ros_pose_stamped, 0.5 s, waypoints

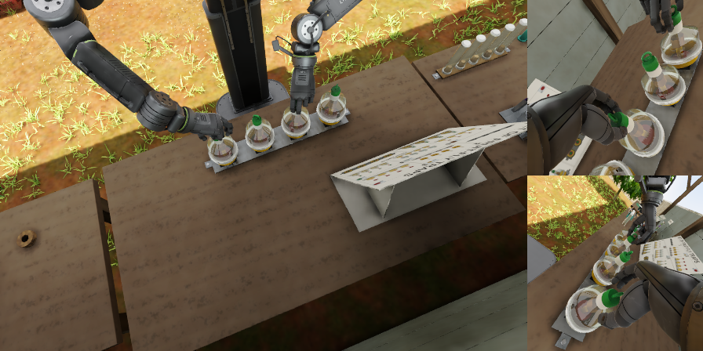R 504 -235 154, 0 0 -100, 7 100 0, 52, tips 12 6 104, 20 72 105, 5 72 105, -8 33 55, -18 32 50. L 503 14 153, -1 0 -100, -89 46 1, 20, tips 13 -24 104, 20 -57 105, 5 -55 104, -8 -33 52, -17 -33 48. Base. Camera 957 -201 841, -38 6 -92, 35 93 -8
right_pose: {position: {x: 0.5035, y: -0.2353, z: 0.1537}, orientation: {x: -0.035, y: -0.999, z: 0.002, w: 0.000}}
right_gripper: {position: 0.0525}
right_thumb: {thumb_x: 0.0122, thumb_y: 0.0065, thumb_z: 0.1039}
right_index: {index_x: 0.0198, index_y: 0.0715, index_z: 0.1051}
right_middle: {middle_x: 0.0049, middle_y: 0.0715, middle_z: 0.1052}
right_ring: {ring_x: -0.0080, ring_y: 0.0333, ring_z: 0.0549}
right_little: {little_x: -0.0182, little_y: 0.0324, little_z: 0.0500}
left_pose: {position: {x: 0.5033, y: 0.0141, z: 0.1530}, orientation: {x: 0.521, y: -0.854, z: -0.002, w: 0.002}}
left_gripper: {position: 0.0196}
left_thumb: {thumb_x: 0.0134, thumb_y: -0.0237, thumb_z: 0.1040}
left_index: {index_x: 0.0197, index_y: -0.0566, index_z: 0.1051}
left_middle: {middle_x: 0.0046, middle_y: -0.0554, middle_z: 0.1045}
left_ring: {ring_x: -0.0078, ring_y: -0.0334, ring_z: 0.0525}
left_little: {little_x: -0.0174, little_y: -0.0329, little_z: 0.0477}
base: {forward: 0.0000, left: 0.0000, turn_left: 0.000}

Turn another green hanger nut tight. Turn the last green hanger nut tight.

right_pose: {position: {x: 0.5034, y: -0.2351, z: 0.1536}, orientation: {x: -0.035, y: -0.999, z: 0.002, w: 0.000}}
right_thumb: {thumb_x: 0.0117, thumb_y: 0.0069, thumb_z: 0.1039}
right_index: {index_x: 0.0198, index_y: 0.0718, index_z: 0.1051}
right_middle: {middle_x: 0.0049, middle_y: 0.0719, middle_z: 0.1052}
right_ring: {ring_x: -0.0080, ring_y: 0.0333, ring_z: 0.0551}
right_little: {little_x: -0.0179, little_y: 0.0325, little_z: 0.0494}
left_pose: {position: {x: 0.5032, y: 0.0145, z: 0.1534}, orientation: {x: 0.318, y: -0.948, z: -0.004, w: 0.002}}
left_gripper: {position: 0.0047}
left_thumb: {thumb_x: 0.0141, thumb_y: -0.0412, thumb_z: 0.0982}
left_index: {index_x: 0.0187, index_y: -0.0460, index_z: 0.1022}
left_middle: {middle_x: 0.0046, middle_y: -0.0482, middle_z: 0.1017}
left_ring: {ring_x: -0.0083, ring_y: -0.0334, ring_z: 0.0496}
left_little: {little_x: -0.0176, little_y: -0.0340, little_z: 0.0442}
base: {forward: 0.0002, left: 0.0000, turn_left: 0.000}
